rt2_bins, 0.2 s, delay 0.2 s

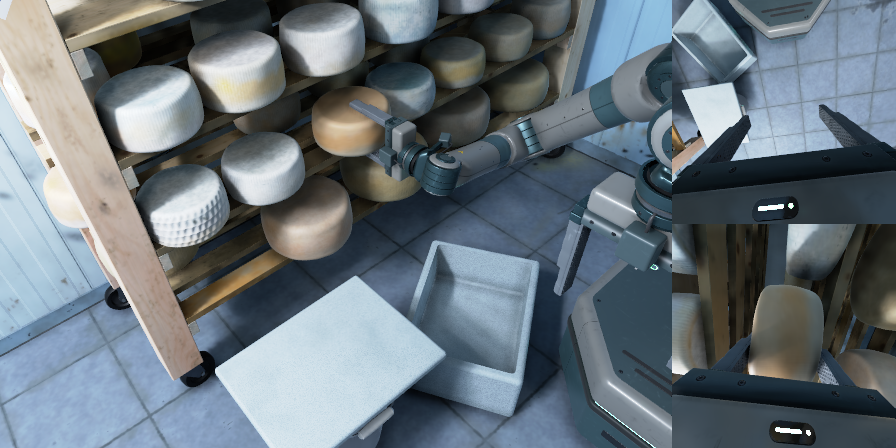R 345 -783 598, 1 -100 2, 0 -2 -100, 91. L 550 -70 754, 0 0 -100, 0 100 0, 128. Camera 1007 44 1271, -42 -60 -68, -78 62 -7

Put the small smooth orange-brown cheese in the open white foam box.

0 128 131 128 128 128 128 95 128 128 128 128 128 128 0
